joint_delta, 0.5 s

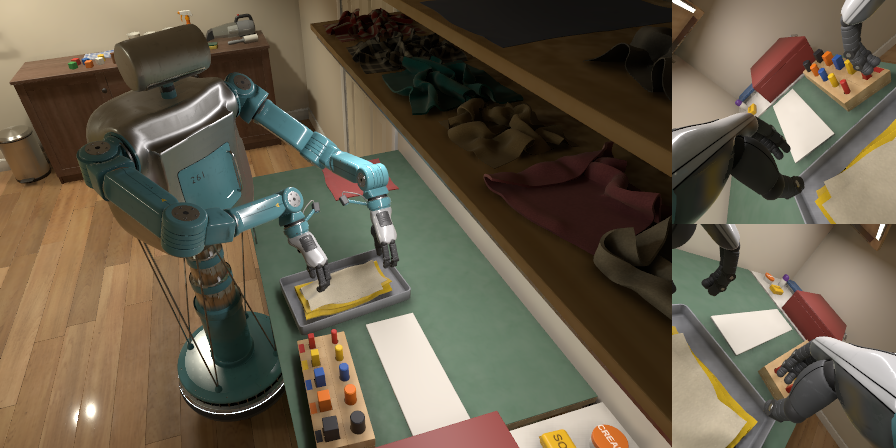R joints 84 12 -102 92 44 -90 113, 508 -47 156, 0 0 -100, 90 -44 0, 37, tips 15 21 125, 21 73 126, 4 73 126. L joints 55 15 -39 67 46 -66 -11, 619 111 158, 0 0 -100, -79 62 0, 39, tips 15 -20 125, 21 -74 125, 4 -74 125. Torso joints 366. Base. Camera 1082 -772 1033, -45 66 -60, 85 53 -6

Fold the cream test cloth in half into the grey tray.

R450433465529465449603497t500501500i500498500m500499500 L361620524694502503537494t501498500i500504500m500503500 B500500500
